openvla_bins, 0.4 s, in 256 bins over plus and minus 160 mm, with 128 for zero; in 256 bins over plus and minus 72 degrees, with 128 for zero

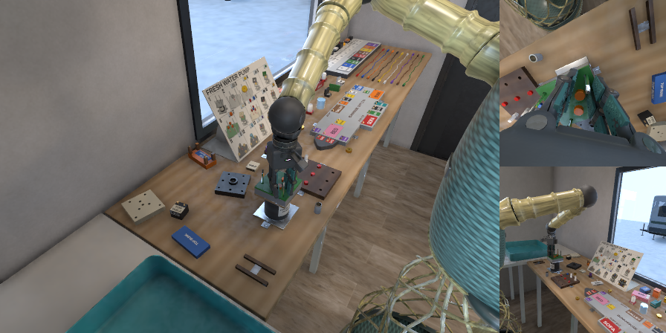R 90 58 883, 1 78 62, -97 17 -20, 29. Base. Camera 744, 0 -78 -63

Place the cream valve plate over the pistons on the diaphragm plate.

128 112 115 128 128 128 65 128 128 128
